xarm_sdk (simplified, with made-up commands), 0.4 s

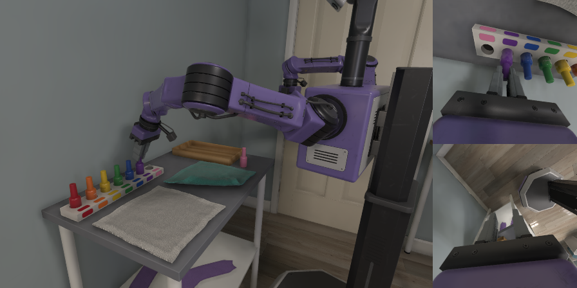R 371 -270 193, 1 0 -100, -98 18 -1, 34. L 592 418 90, 41 11 -91, -26 97 0, 14. Base. Camera -145 863 390, 62 -73 -29, -76 -65 2
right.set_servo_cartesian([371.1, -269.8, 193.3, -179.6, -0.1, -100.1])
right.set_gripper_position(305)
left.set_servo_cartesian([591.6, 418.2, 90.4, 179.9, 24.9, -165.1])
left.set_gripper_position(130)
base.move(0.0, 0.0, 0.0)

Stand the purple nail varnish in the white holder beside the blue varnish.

right.set_servo_cartesian([371.0, -270.0, 193.3, -179.6, -0.1, -100.1])
left.set_servo_cartesian([591.9, 417.8, 78.7, 179.9, 25.0, -165.1])
left.set_gripper_position(274)
base.move(0.1, 0.0, 0.0)
